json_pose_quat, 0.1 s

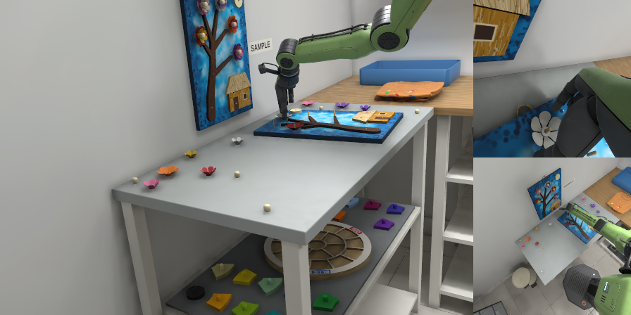R 486 -568 39, 2 0 -100, 20 -98 0, 40, tips 15 9 124, 15 85 125, 6 44 73, -10 40 66. Base. Camera 336 849 379, 21 -92 -32, -98 -19 -10
{"arm": {"position": [0.486, -0.568, 0.039], "rotation": [0.000, -0.995, -0.100, -0.010], "gripper": 0.040, "thumb": [0.015, 0.009, 0.124], "index": [0.015, 0.085, 0.125], "middle": [0.006, 0.044, 0.073], "ring": [-0.010, 0.040, 0.066]}, "base": [0.000, 0.000, 0.000]}

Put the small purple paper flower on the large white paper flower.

{"arm": {"rotation": [-0.001, -0.995, -0.100, -0.009], "gripper": 0.042, "thumb": [0.015, 0.008, 0.124], "index": [0.015, 0.086, 0.125], "middle": [0.007, 0.044, 0.073]}}
